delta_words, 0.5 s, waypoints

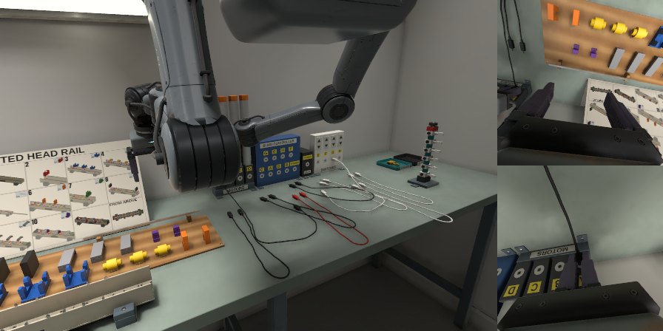R -125 356 917, -19 90 40, -91 0 -42, 12. L -274 225 673, -10 97 23, -91 0 -42, 94. Base. Camera 428, -2 31 95, 100 5 0

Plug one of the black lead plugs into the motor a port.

R near 2 tipaway 0 open 15 L right 0 B500500500
